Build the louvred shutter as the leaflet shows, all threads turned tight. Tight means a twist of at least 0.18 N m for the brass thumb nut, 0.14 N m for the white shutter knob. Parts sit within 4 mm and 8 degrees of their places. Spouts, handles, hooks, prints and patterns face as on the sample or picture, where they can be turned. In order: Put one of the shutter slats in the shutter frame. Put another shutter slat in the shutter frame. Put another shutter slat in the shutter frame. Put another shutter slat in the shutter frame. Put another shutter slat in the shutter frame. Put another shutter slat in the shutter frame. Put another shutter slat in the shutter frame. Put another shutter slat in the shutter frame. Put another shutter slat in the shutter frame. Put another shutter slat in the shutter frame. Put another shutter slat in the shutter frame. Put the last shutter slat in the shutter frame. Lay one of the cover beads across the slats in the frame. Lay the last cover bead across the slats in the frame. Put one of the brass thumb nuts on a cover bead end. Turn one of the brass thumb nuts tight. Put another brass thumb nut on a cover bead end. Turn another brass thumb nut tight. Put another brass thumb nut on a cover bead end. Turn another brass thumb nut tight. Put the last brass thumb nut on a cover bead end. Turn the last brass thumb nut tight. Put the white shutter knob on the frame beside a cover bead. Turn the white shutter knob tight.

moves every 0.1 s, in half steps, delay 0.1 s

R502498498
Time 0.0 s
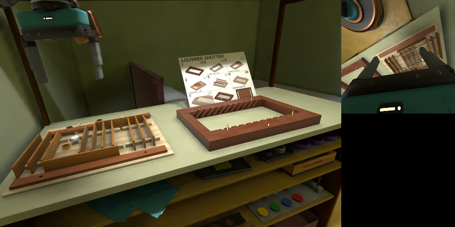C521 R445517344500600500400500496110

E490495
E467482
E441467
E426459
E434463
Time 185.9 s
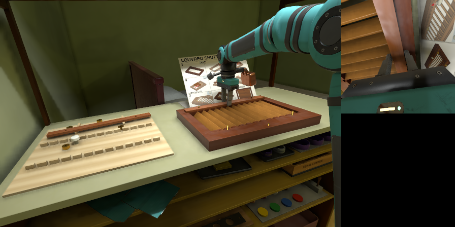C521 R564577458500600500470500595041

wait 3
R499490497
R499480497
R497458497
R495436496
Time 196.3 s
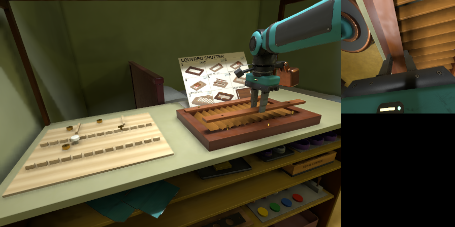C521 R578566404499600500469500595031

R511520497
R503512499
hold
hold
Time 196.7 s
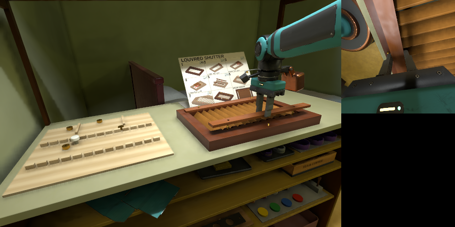C521 R581570403500600500469500595031

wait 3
R499498497
R497498497
hold
hold
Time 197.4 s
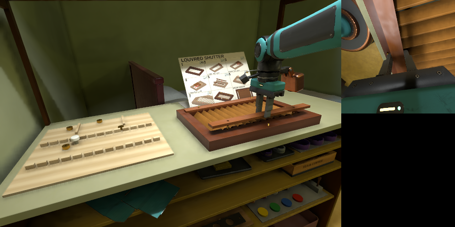C521 R581571403500600500469500595031

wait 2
R501500498
R503504499
R503508499
R501510498
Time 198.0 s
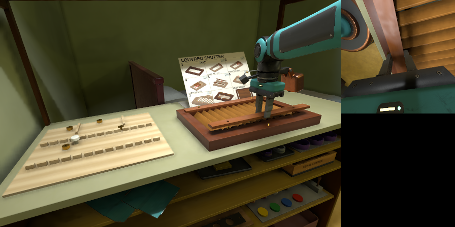C521 R581571403500600500469500595031

R501510498
R501510498502500501500
R501510498
R501510498
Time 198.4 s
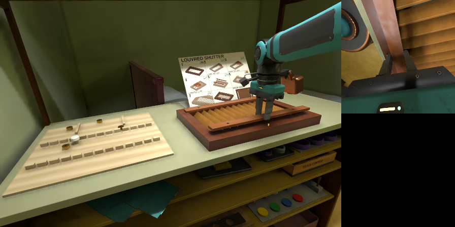C521 R581573403500600500469500595031

R499510497
R498512499
R498512499
R501510498
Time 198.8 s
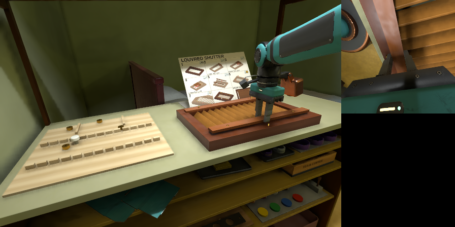C521 R581576403500600500469500595031

R501508498
hold
hold
hold
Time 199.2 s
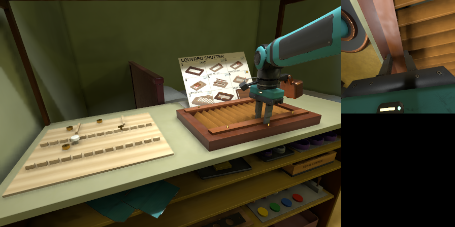C521 R581577403500600500469500595031

hold
R499498497500500500510
R501498498500500500509
hold
hold
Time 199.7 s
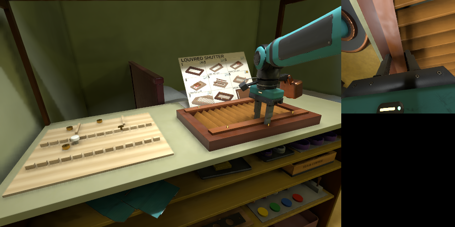C521 R581577403500600500469500595040

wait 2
R501490498500498500500
R501478498500492500500
R496456499500482500500
R490434499500474500500
R470430502500466500495
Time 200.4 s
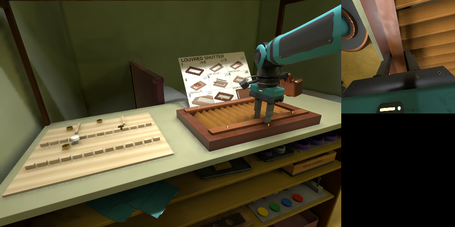C521 R581575403500600500466500594040

R442444505500464500500
R409468511500462500500
R380486514500462500500
R362496518500462500500
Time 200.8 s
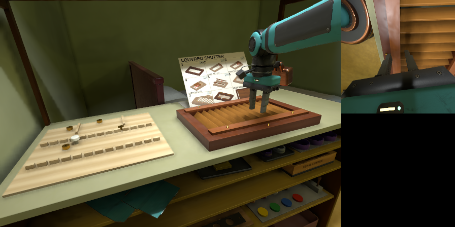C521 R574566404500600500449500586035

R351500518500462500500
R348502519502462501500
R348504517500462503500
R348504517500462503500
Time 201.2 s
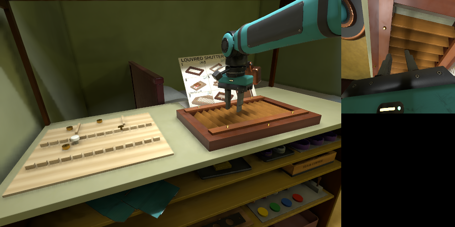C521 R552565407501600500432501573035

R347502518500462503500
R349504518500462500500
R348502520501462502500
R349504518501462502500
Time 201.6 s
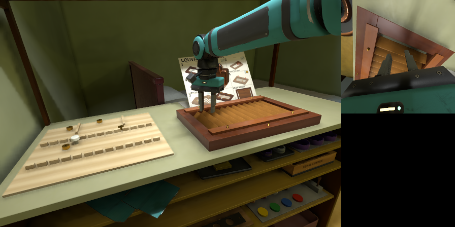C521 R528566411501600500418501557035

R349502519499462503500
R349502520499462503500
R349504520499464503500
R350504520501464502500
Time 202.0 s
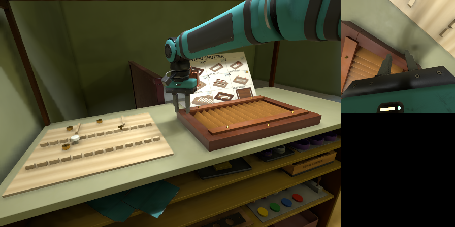C521 R504567414501600500408501539035

R349504518501464502500
R349502519501462502500
R350502519500462502500
R351502519500462502500
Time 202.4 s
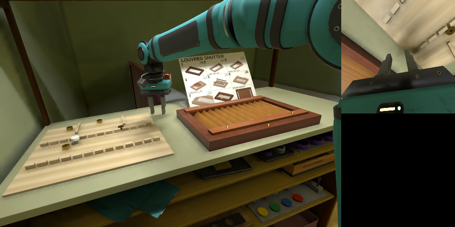C521 R479568417501600500402501519035

R351502519500462502500
R357506519500462502500
R368512517500462500500
R396522512500462500500
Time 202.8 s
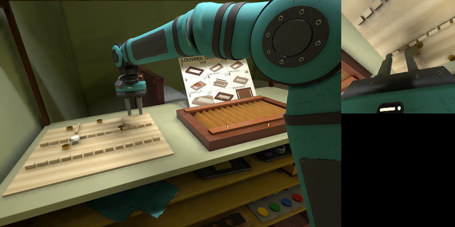C521 R456569420500600500400500498035

R427534507500462502500
R459540503500466502500
R482536501500472502500
R494526499500480502500
